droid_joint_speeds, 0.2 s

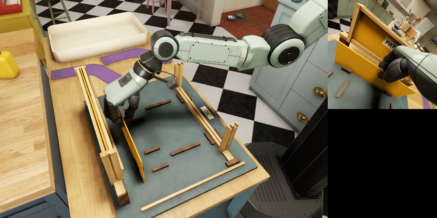R joints -4 33 68 14 -59 -20, 802 121 128, 10 5 -99, 92 38 11, 0, tips 20 48 149, 31 65 150, 8 65 150, -14 49 77. Torso joints 745. Base. Camera 695 577 658, -3 -68 -73, -100 4 1

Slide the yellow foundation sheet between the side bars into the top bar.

[0.01, 0.00, 0.01, 0.00, -0.01, -0.01, 1.00, 0.001, 0.007, -0.002, -0.002, -0.007, -0.002, -0.002, -0.011, -0.001, 0.000, 0.000, -0.013, 0.000, 0.000, 0.000, 0.00]
